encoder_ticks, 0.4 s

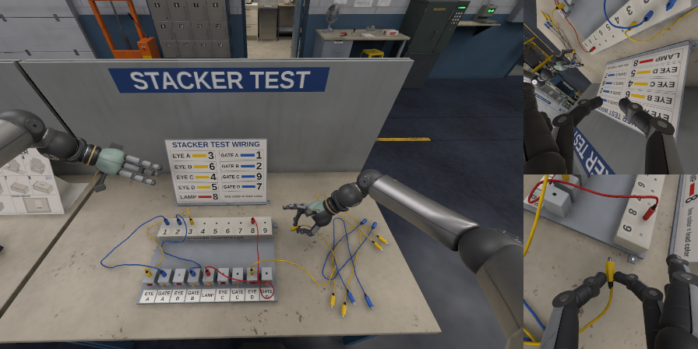R joints 51 41 -66 76 -64 8 85, 546 -140 93, -2 61 -79, 88 38 28, 9, tips 0 -15 145, 23 84 142, 0 12 146, -23 88 140. L joints 78 63 -78 68 -69 40 -22, 614 364 314, 22 -73 -65, 61 62 -49, 23, tips 0 21 145, 23 -102 129, 0 -19 147, -23 -99 133. Torso joints 920. Base. Head 0 45. Camera 137 1 789, 70 0 -71, 0 -100 0
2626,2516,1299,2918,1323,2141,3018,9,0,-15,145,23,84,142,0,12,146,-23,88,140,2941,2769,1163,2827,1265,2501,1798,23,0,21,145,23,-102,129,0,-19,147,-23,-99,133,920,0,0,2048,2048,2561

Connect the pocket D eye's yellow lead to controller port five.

2645,2547,1286,3059,1387,2082,2945,0,0,-8,142,23,80,144,0,2,143,-23,80,144,2940,2770,1163,2827,1265,2500,1798,23,0,21,145,23,-102,129,0,-20,147,-23,-102,129,921,0,0,2048,2048,2561
